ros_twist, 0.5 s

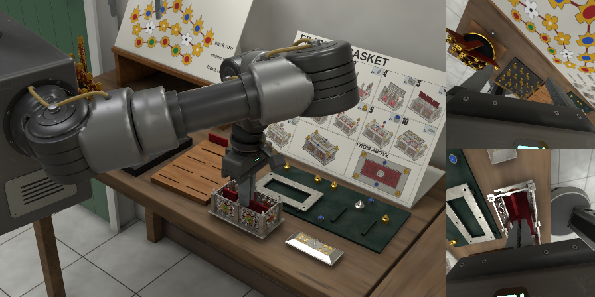R 443 -234 55, 0 0 -100, -97 -23 0, 4. L 535 318 287, 0 0 -100, 64 -77 0, 110. Base. Camera -223 -975 788, 54 66 -52, 78 -63 1

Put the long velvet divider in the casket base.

right_twist: {linear: {x: -0.001, y: -0.001, z: -0.015}, angular: {x: 0.00, y: 0.00, z: 0.00}}
right_gripper: {position: 0.015}
left_twist: {linear: {x: 0.000, y: 0.000, z: 0.000}, angular: {x: 0.00, y: 0.00, z: 0.00}}
left_gripper: {position: 0.110}
cmd_vel: {linear: {x: 0.000, y: 0.000}, angular: {z: 0.000}}
